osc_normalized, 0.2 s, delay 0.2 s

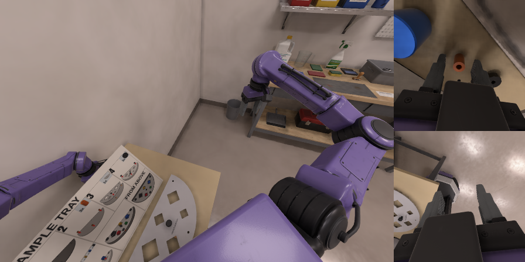R 426 -475 331, 0 0 -100, -24 -97 0, 58. L 591 276 31, 0 0 -100, 97 -23 0, 46. Base. Camera 120 -37 733, 58 -31 -75, -47 -88 0

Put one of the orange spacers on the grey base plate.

[0.000, 0.000, 0.000, 0.000, 0.000, 0.000, -0.23, 0.000, 0.000, -0.003, 0.000, 0.000, 0.000, 0.02, 0.000, 0.000, 0.000]
